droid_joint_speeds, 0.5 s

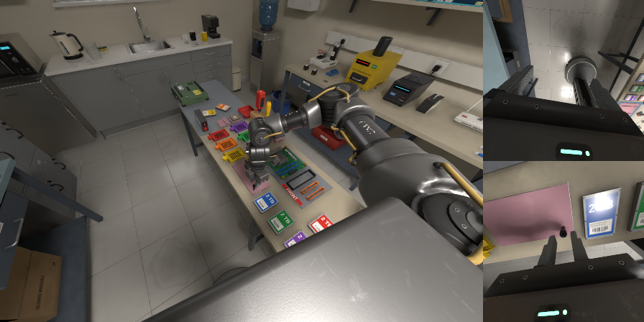R joints 84 34 -112 106 -67 -11 61, 466 -241 68, 0 0 -100, -98 -17 0, 28. L joints -30 139 34 102 -73 39 135, 477 416 437, 0 0 -100, 0 -100 0, 110. Torso joints 868. Base. Camera 121 -30 699, 59 -25 -77, -39 -92 0

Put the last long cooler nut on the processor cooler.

[-0.07, -0.03, -0.05, -0.09, 0.08, -0.04, -0.36, 0.75, 0.00, 0.00, 0.00, 0.00, 0.00, 0.00, 0.00, 0.00, 0.000, 0.000, 0.000, 0.000]
